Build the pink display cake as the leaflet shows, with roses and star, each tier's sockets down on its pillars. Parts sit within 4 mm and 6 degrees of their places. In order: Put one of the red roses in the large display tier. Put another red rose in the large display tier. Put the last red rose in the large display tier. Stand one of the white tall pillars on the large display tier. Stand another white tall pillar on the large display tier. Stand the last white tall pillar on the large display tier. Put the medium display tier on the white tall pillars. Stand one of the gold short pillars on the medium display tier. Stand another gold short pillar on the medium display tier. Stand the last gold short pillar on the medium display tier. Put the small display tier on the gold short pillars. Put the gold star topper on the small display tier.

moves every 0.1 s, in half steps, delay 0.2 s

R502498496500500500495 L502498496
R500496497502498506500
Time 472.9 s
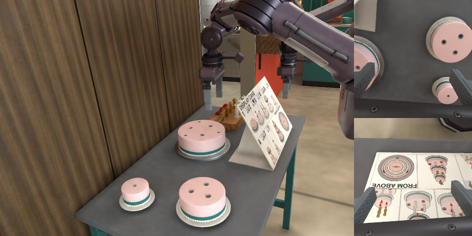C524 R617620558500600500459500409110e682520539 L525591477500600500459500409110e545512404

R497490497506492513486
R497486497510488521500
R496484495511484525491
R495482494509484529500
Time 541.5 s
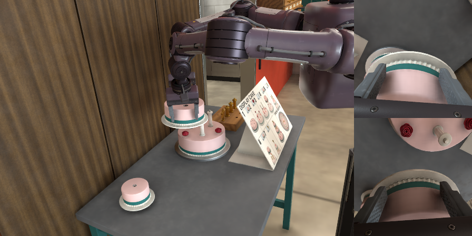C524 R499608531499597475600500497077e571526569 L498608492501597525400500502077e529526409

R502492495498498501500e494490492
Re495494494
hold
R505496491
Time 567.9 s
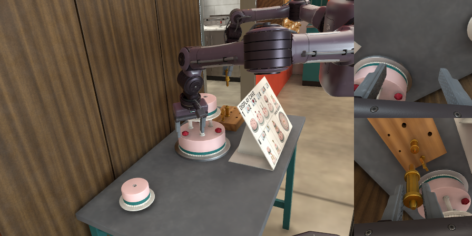C524 R554601608478597486556500417025e642531605 L503618477494597525403500477076e547533399

R454444418500504500500e452450481
R451458413500506500500e444458479
R448474408500506500500e438472478
R447490406500504500500e434482476
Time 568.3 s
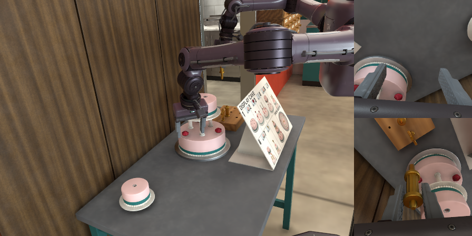C524 R545590593478597487553500415025e634521602 L503618477494597525403500477076e547533399

R447504406498504501500e432488472
R448512408498504501500e430492469
R450522408500504500500e428498466
R452524414501504502500e430504464
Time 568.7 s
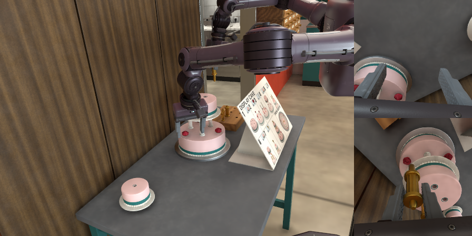C524 R533589573478597487550500413025e620517596 L503619477494597525403500477076e547533399

R464522433e444506469
R475514454498502501500
R491508479
hold
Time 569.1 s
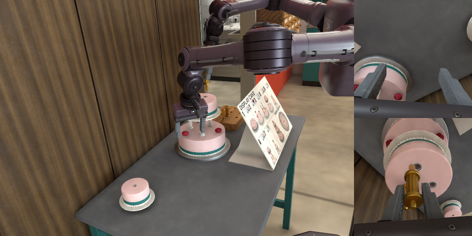C524 R524594556478597488548501412025e609518590 L502619477494597525403500477076e547533399

hold
R503498501
hold
R502502499
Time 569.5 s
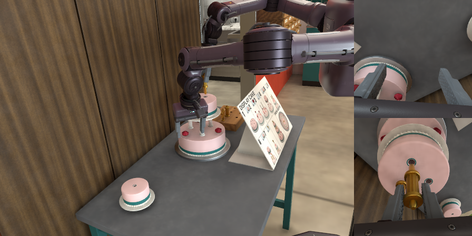C524 R523595555477597488547500412025e608518590 L503618477494597525403500477076e547533399

R503508501
R503510501
R503512501
R503518501
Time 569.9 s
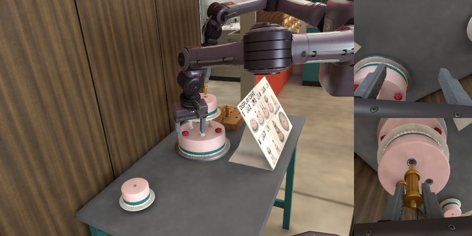C524 R522596555477597488548500412025e608519590 L502618477494597525403500477076e547533399

R504524500
R503530498
R502532499
R502528499
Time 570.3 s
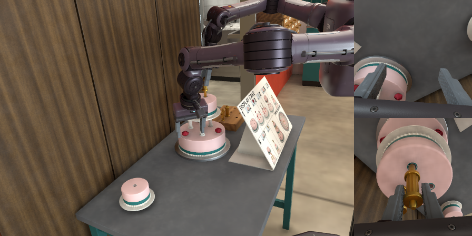C524 R523601555477597488548500412025e607522590 L503618477494597525403500477076e547533399

R504520500500500500519
R503510498
R502502499
hold
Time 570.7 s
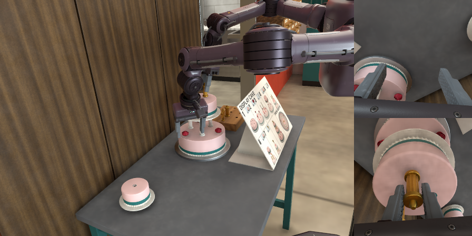C524 R523607555478597488548500412025e607524590 L503618477494597525403500477076e547533399

hold
hold
hold
hold
hold
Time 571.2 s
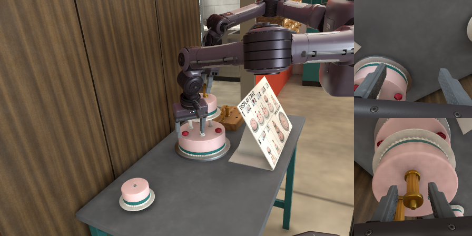C524 R523607555478597488548500412044e607524590 L503618477494597525403500477076e547533399

hold
R504498500
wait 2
R503498501
hold
R503496501
R503484498
R503468498e498482494
R502452499
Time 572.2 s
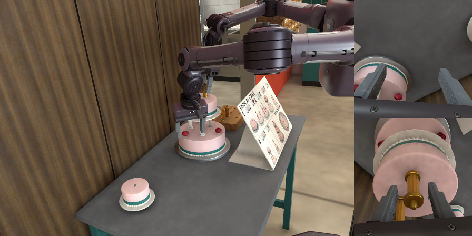C524 R523604555478597488548500412044e607523591 L502618477494597525403500477076e547533399

R505444504501498502500
R519450526500492500500
R536466553500484500500
R548486574500480500500
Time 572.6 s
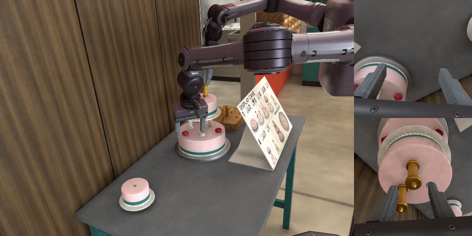C524 R524595558477597487550500413044e610519591 L503619477494597525403500477076e547533399

R554504584500480500500e551504527
R554522584500480500500
R551536579500480500500
R548550574500482500500
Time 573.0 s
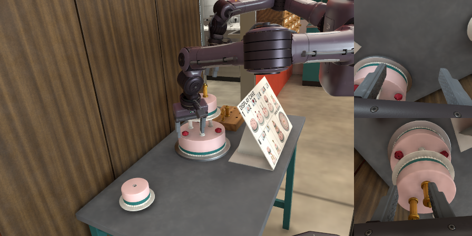C524 R536596577480596483564500423044e623520598 L503618477494597525403500477076e547533399

R547558570500482500500
R544566565502482499500
R539570561500480500500
R538576556500480500500
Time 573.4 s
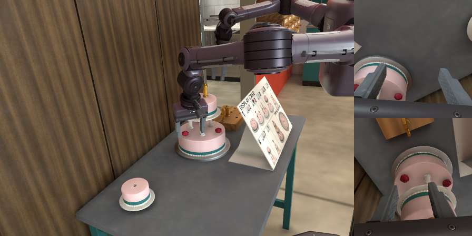C524 R544608591482597481573500432044e631526602 L503618477494597525403500477076e547533399

R536578553501482502500
R534578549501484502500e495536503
R534580549502482499500e488540503
R533580548502482499500
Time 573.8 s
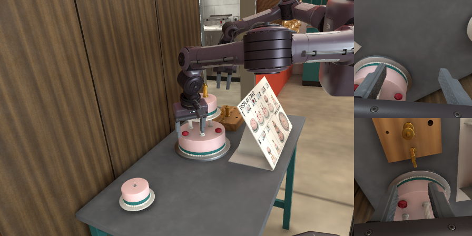C524 R552626604485596478582500443044e633533604 L503618477494597525403500477076e547533399

R531574544501484502500
R524558534501488502500
R517538522500492500500
R511516510e488520496
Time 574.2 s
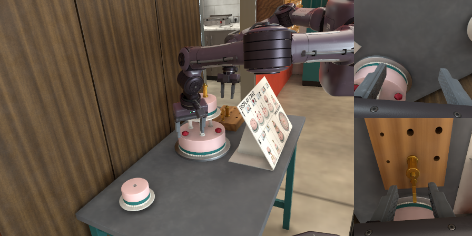C524 R558642614488596477588500453044e630540604 L503618477494597525403500477076e547533399

Re493510500
R503498498
hold
hold
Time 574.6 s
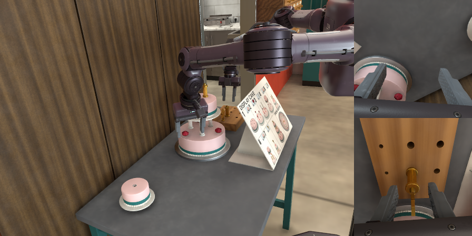C524 R559644615488596476589500455044e629541604 L503618477494597525403500477076e547533399

hold
R501498497
R500498496
hold
R502496496
hold
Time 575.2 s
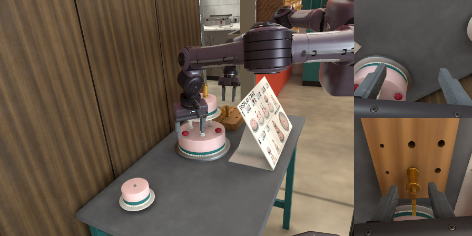C524 R559645615488596476589500455044e629542604 L503618477494597525403500477076e547533399

hold
R494512480501498502500
R486528464
R486542466502500499500
R491548479
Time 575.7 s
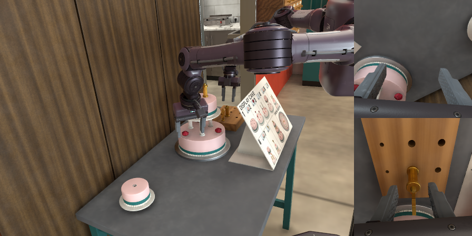C524 R557648611488596477590501455044e628543603 L503618477494597525403500477076e547533399

R498544489
R502530496
R503514498
hold
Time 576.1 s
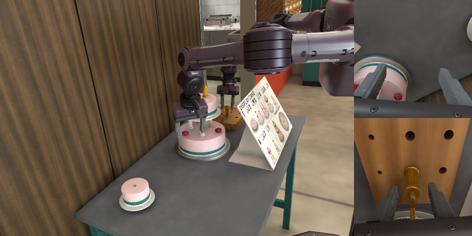C524 R556657609489597477589500455044e624547602 L502619477494597525403500477076e547533399

hold
R502498496500500500468
hold
R502498499
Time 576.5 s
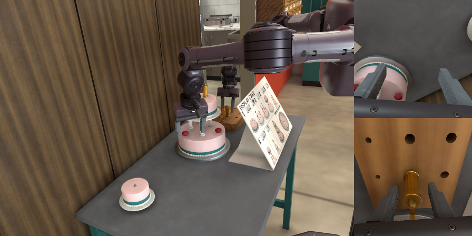C524 R556658609488597477589500455044e624548602 L503618477494597525403500477076e547533399

hold
hold
hold
hold
